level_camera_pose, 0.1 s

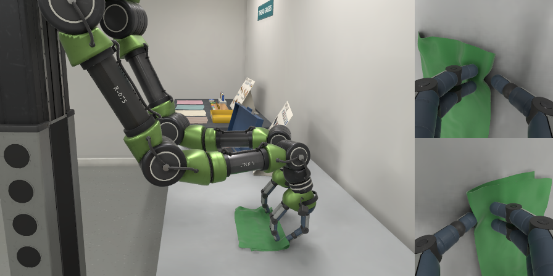R 213 506 922, -34 94 1, -94 -34 2, 16, tips 0 -17 145, 12 16 147, -12 16 146. L 214 507 1098, -34 94 1, 94 34 -1, 16, tips 0 18 145, 12 -16 146, -12 -16 146. Base. Camera 1351, 0 24 97, 100 -1 0
R553627480466594501406466502016t500500500i500500500m500500500 L553627524466594501594534499016t500500500i500500500m500500500 B500500500

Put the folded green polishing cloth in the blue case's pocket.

Rt500500501i500501500m500501500 L553626524466594501594534499017t500500501i500499500m500499500
